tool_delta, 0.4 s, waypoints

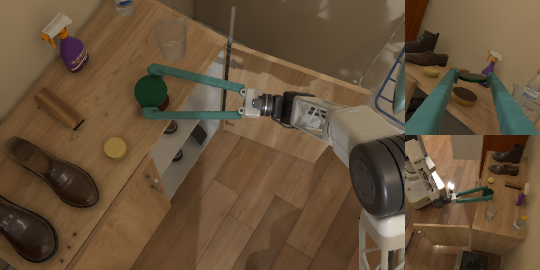R -152 1146 547, -99 0 13, 13 -28 95, 94. Camera 2045, -1 94 34, 100 1 0

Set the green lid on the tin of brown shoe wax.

R458488500500499531490
